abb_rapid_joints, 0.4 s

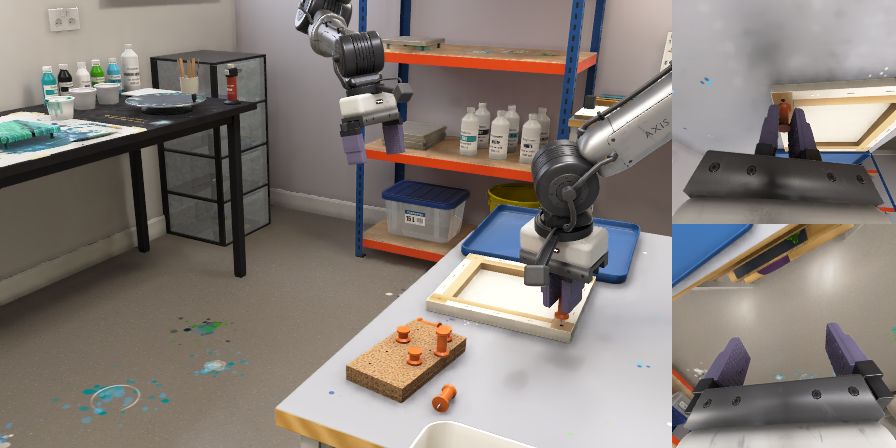R joints 19 33 -81 117 32 -74 -33, 201 -56 159, -10 24 -97, 92 38 0, 94. L joints -16 58 -43 100 46 -55 55, 149 389 62, -20 -8 -98, 38 -93 0, 15. Torso joints 623. Base. Camera 757 1032 462, -38 -86 -34, -92 40 0
T_ROB_R: MoveAbsJ [19.4,33.4,-81.4,117.2,32.0,-74.3,-33.0], vmax, fine, tool0;
T_ROB_R: g_MoveTo 94.0;
T_ROB_L: MoveAbsJ [-16.2,57.9,-42.8,99.7,46.4,-54.8,55.4], vmax, fine, tool0;
T_ROB_L: g_MoveTo 15.2;
Set_torso [622.7];
Set_base [0.0,0.0,0.0];

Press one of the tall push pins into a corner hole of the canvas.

T_ROB_L: MoveAbsJ [-15.8,57.2,-43.0,97.9,47.0,-54.1,54.1], vmax, fine, tool0;
T_ROB_L: g_MoveTo 0.0;
Set_base [-0.2,-0.1,0.0];
